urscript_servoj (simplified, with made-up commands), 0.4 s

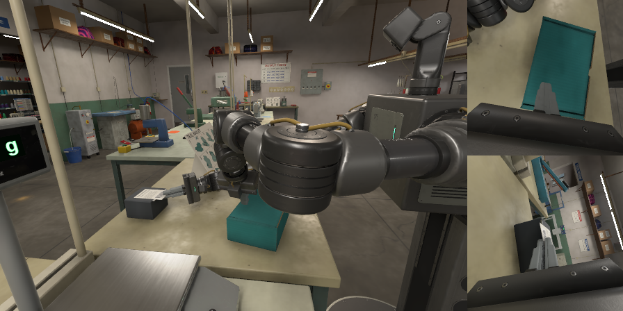R joints 63 -2 -74 33 9 0 -25, 850 38 76, 85 52 -10, 11 1 99, 3. L joints 92 34 -86 97 -70 19 58, 532 123 122, -8 -49 -87, -99 17 0, 0. Torso joints 652. Base. Camera 418 744 454, 22 -93 -28, -98 -22 -3
right: servoj([1.1004, -0.0419, -1.2928, 0.5790, 0.1564, 0.0055, -0.4398])
right: rq_move(248)
left: servoj([1.6093, 0.5945, -1.5027, 1.7010, -1.2140, 0.3379, 1.0205])
left: rq_move(255)
set_torso([0.652])
set_base([0.000, 0.000, 0.0000])

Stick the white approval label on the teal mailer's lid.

right: servoj([1.0975, -0.0450, -1.2927, 0.5750, 0.1645, 0.0097, -0.4420])
right: rq_move(255)
left: rq_move(253)
set_base([0.000, 0.000, -0.0001])
